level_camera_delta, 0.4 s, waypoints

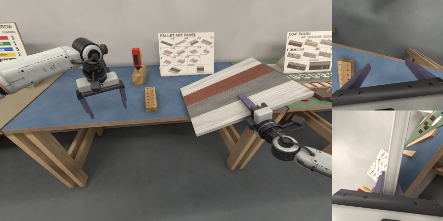R 338 343 490, -7 0 100, 41 91 3, 19. L -250 371 444, -8 99 15, -87 0 -50, 128. Base. Head 0 40. Camera 456, 0 64 76, 100 0 0

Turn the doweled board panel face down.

R423554493503499535481 L500499499500500500500 B501500500 E500500
